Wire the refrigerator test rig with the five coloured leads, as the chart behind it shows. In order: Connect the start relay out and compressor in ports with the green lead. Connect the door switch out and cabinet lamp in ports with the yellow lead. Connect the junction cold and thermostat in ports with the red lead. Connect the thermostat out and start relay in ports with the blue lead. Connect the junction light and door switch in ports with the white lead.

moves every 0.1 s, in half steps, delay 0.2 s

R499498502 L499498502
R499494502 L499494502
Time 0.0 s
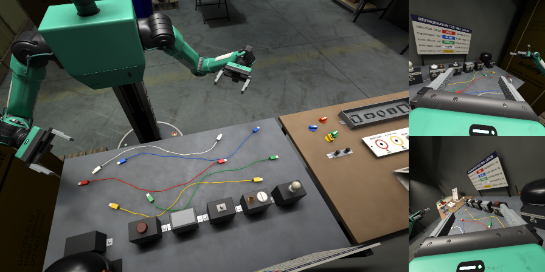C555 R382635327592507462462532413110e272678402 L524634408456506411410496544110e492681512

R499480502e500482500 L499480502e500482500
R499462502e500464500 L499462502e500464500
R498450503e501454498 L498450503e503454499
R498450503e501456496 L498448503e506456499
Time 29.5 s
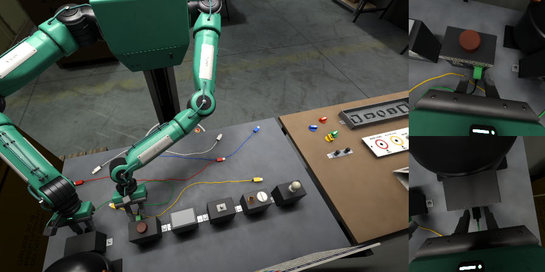C555 R388695281508592462402500478034e325602360 L435697293513584447403500477034e496634384

R500490508 L502488507
R501480515498502500500 L503478513
R499470520498508500500 L513468522500492500500
R502466525498512500500 L528462530500482502500
R505468528498518500500 L553466534500474502500e544496496
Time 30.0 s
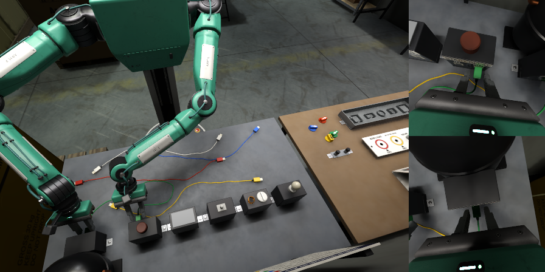C555 R388693282508592461402500479034e323601361 L435694295513584447403501476034e499634384

R511474530498522500500 L577474538502470500500e557500502
R514484528498522500500 L598486537502468500500
R517492525498522501500 L609496535502466500500
R517496525498522501500e515504489 L613500534502466500500
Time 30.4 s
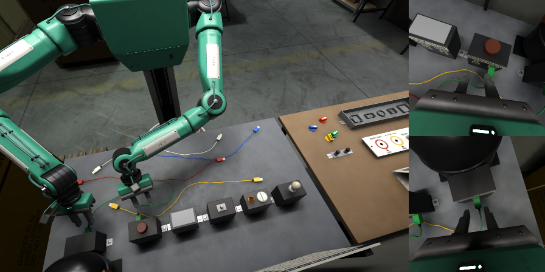C555 R389687288503591459400500493034e321599362 L448688302523584451409500458034e512635385

R517496525496522499500e515502489 L615498535502466500500
R517496525496522499500 L615498537500468500500
R518494525498524501500 L613500536500468500500
R518494525498524501500 L613500536502468500500
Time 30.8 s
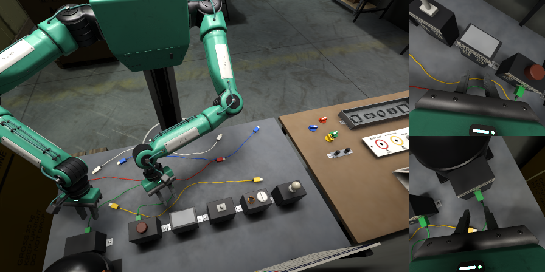C555 R392687293496590457400500510034e323600361 L472688309533585459422500437034e529638390

R517494525498522501500 L613498534502468500500
R517496525498522501500 L611498534502468500500
R517496525498522501500 L609500535502468500500
R517496525498522500500 L613500536500466500500
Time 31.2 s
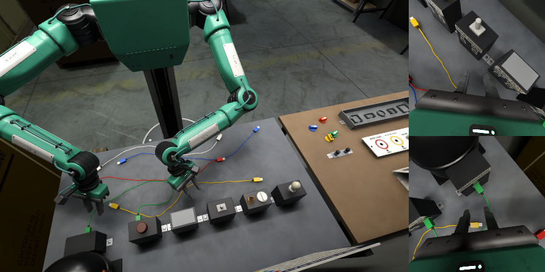C555 R396686298488589457404500527034e327602359 L496688316541585468439500420034e543640397

R517496525498522500500 L611498536500468500500
R517494525498522501500 L611498536502468500500
R517494525498524501500 L611498536502468500500
R517496525498524501500 L611500536500468500500
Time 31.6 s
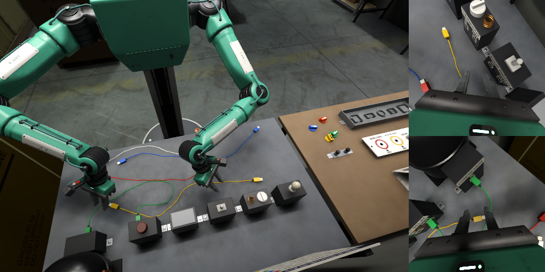C555 R399686303480589458410500543034e331604357 L519688323547586480460500408034e556640406

R517496525498522501500 L611502536500468500500
R517496525498522501500 L605506534500468502500
R515496524498522501500 L595512532500468502500
R513496522497522503500 L574522527500470500500
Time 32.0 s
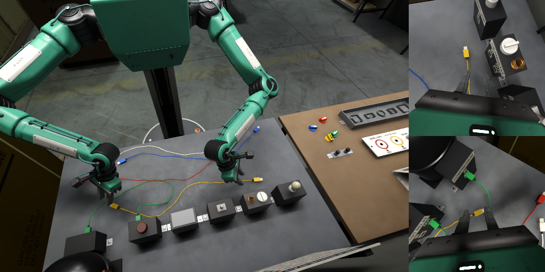C555 R403685307473588461418500557034e336606355 L543688330550586492483500401034e566639415

R512496519497522503500e530506487 L553526519500472500500
R507496514498518501500e523502489 L526522511500480500500
R504496509500512500500 L509516504500490500500
R501498504500506500500 L500508502
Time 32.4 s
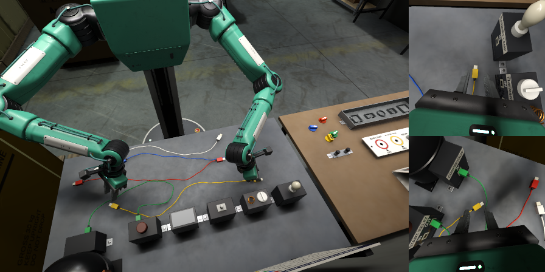C555 R406684312465587464429500570034e341607352 L558693335550587502505500400034e568640419

hold
hold
hold
hold
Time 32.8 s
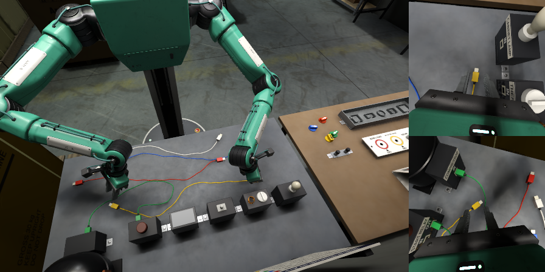C555 R406684312463586466431500573034e341608352 L558695335550587504507500400034e568641419

hold
L496498501
R498500501
hold
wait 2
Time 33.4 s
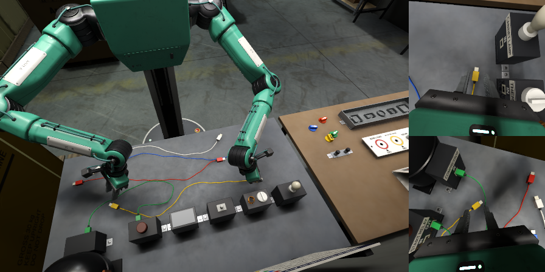C555 R406685312463586466431500573034e341608352 L558695335550587504507500400034e567641418

L500510502
L499522504
L499534504
L500538502
L500534502
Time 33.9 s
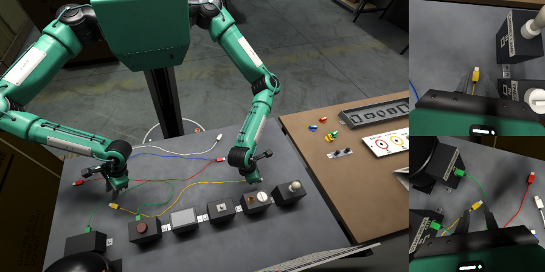C555 R406685312463586466431500573034e341608352 L558699335550587504507500400034e566643419

L500526502
L500516502
L500506502
L500500502
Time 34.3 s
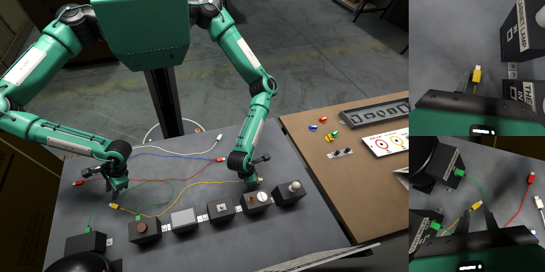C555 R406685312463586466431500573034e341608352 L558706335550587504507500400034e565645419

L500498502500500500466
hold
hold
hold
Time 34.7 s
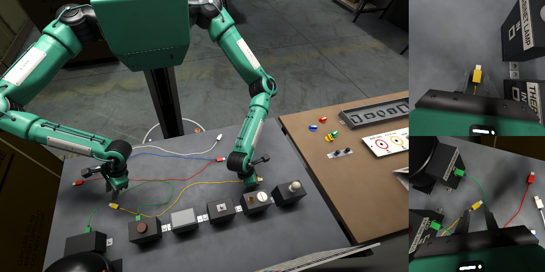C555 R406685312463586466431500573034e341608352 L558706335550587504507500400023e565645419

hold
hold
R508498502500502500500 L500488502
R516498504500504500500 L501476502
R530500505500508500500 L511464505
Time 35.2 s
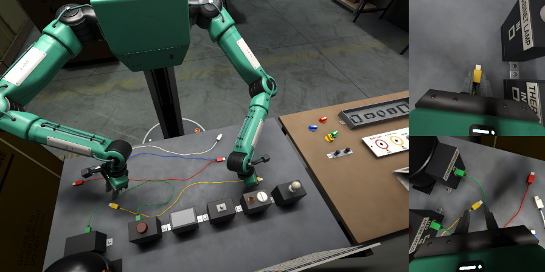C555 R406685312463587466432500573034e342608352 L558706335550587504507500400017e565644419

R541502508500510500500 L522460510e522478503
R553502509500510500500 L539464516
R559502511500510500500 L557472520
R561502511500512500500 L570484526
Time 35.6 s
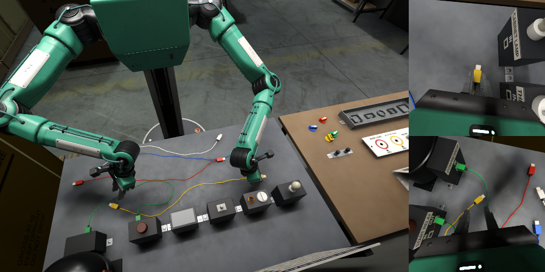C555 R415685313461587469437500577034e350610349 L562698337550587504507500400017e570640421

R562502509498512500500 L575494529
R562502509498510500500 L577500529
R564500510500510500500 L578500527
R561502511500510500500e570508493 L578500527
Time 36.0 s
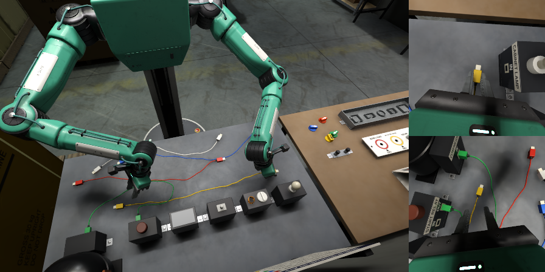C555 R428686315458586472443500582034e364614347 L578697342549587504507500400017e578637429

R561502511500510500500 L577500529
R560502509500512500500 L577498529
R560502509499512498500 L576498527
R559502511499510498500 L576498527
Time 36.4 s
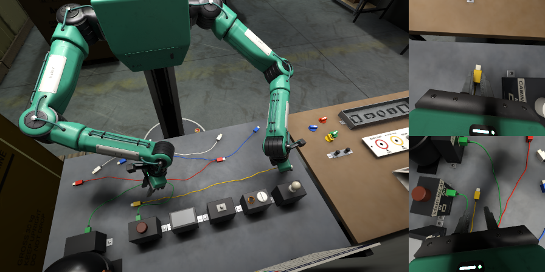C555 R442687316456586476450499587034e379616346 L595697348549587504507500400017e584634436

R559502511500510500500 L575498529
R561502511500510500500 L577498529500502498500
R562502509498510500500 L577498529
R560502509498512500500 L575498529
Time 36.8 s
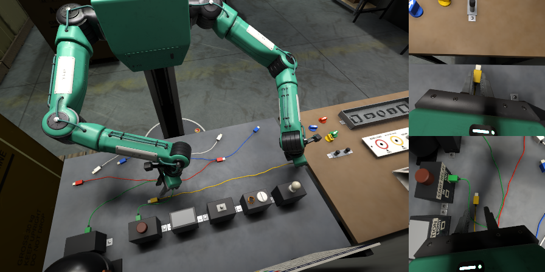C555 R456688318454586479457499590034e393619347 L612698354550587504507500400017e588630443

R559502511500512498500 L574498527
R559502511500510498500 L576498527
R558502508498510500500e575498523 L574498527
R553500509498510500500e572496524 L567496527
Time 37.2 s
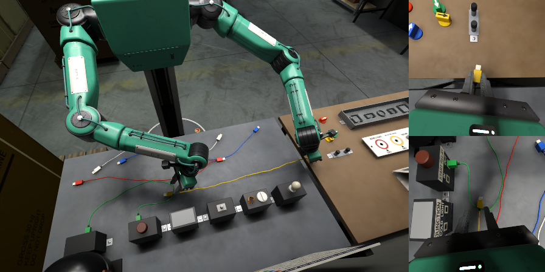C555 R469689320453587483465499594034e407621351 L629698359550587504507500400017e591627447

R546500507500510500500e564498526 L556496522
R532500506500508500500 L539496516
R517498504499506498500 L522496510
R505498503 L509496506500500500500
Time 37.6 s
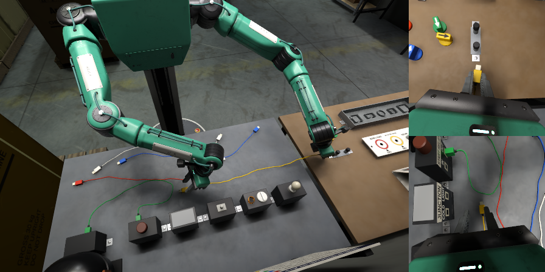C555 R480689321451586487472499596034e420620356 L642698364550587503507500400017e592625449

R498498501500500500500
R498498501 L498496501
hold
hold
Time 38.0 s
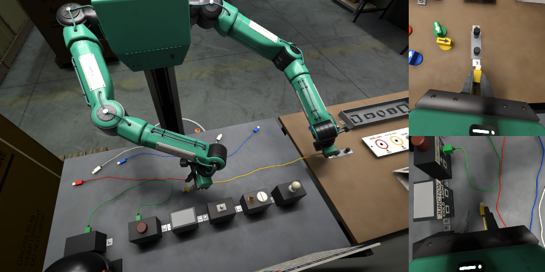C555 R481689321451586487473499596034e421620356 L644698364550587503507500400017e592625449

R495506505
R492516508500502500500
R489528512498502501500
R488536514498502501500
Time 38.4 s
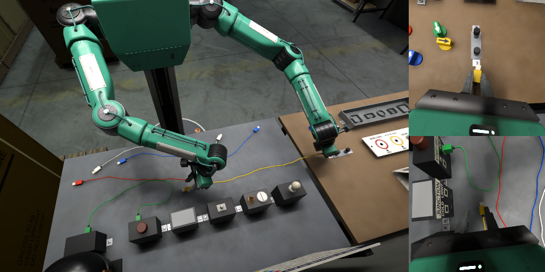C555 R480691322451586487474499597034e421621357 L644698364550587503507500400017e592625449

R490548514500502502500
R491552510500502502500
R494542507
R497524503
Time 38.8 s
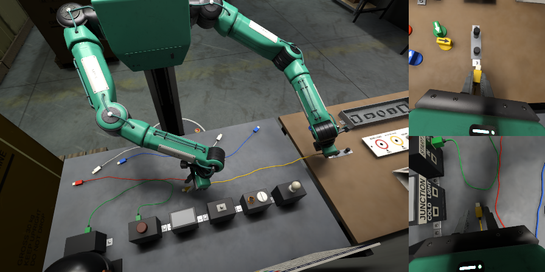C555 R479702324449585487475500597034e422627360 L644698364550587503507500400017e592625449

R497512503
R498506501
hold
hold
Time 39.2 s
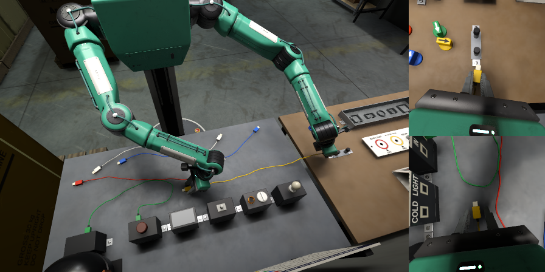C555 R478706324449585487476500597034e423629361 L644698364550587503507500400017e592625449

hold
R498496501500500500466
hold
hold
hold
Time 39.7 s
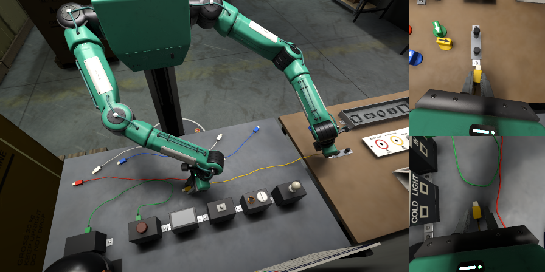C555 R479706324449585487476500597018e424629361 L644698364550587503507500400017e592625449

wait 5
R496498501
R493498502
hold
hold
hold
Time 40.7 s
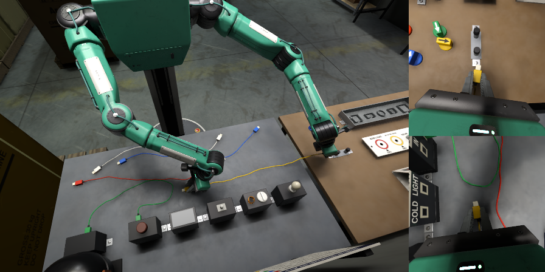C555 R478706324449585487475500597017e423629361 L644698364550587503507500400017e592625449

R498478501 L498486501
R498456501500498500500 L496472501500504500500
R500434500500490500500e487464478 L490458498500510500500
R502424500500480500500 L481452495500518500500
